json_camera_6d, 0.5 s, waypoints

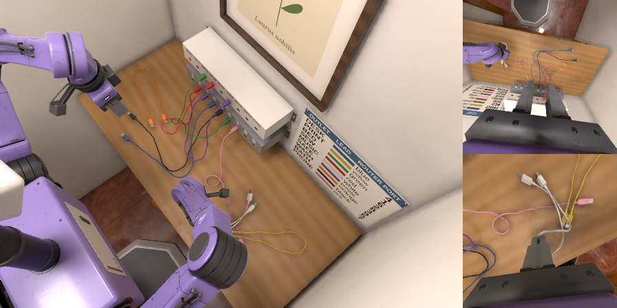R -78 178 1130, 20 33 92, 33 86 -38, 4. L -273 -116 804, 12 30 95, -62 -72 31, 27. Base. Camera 1220, 1 -40 -91
{"right": {"position": [-0.078, 0.178, 1.130], "rotation": [0.922, -0.382, -0.068, 0.330, 0.864, -0.379], "gripper": 0.004}, "left": {"position": [-0.273, -0.116, 0.804], "rotation": [-0.772, 0.627, -0.104, -0.625, -0.718, 0.307], "gripper": 0.027}, "base": [0.000, 0.000, 0.000]}

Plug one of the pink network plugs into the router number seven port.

{"right": {"position": [-0.118, 0.216, 1.174], "rotation": [0.908, -0.400, -0.122, 0.329, 0.864, -0.381], "gripper": 0.000}, "left": {"position": [-0.273, -0.116, 0.804], "rotation": [-0.772, 0.627, -0.104, -0.625, -0.718, 0.308], "gripper": 0.027}, "base": [0.000, 0.000, 0.000]}
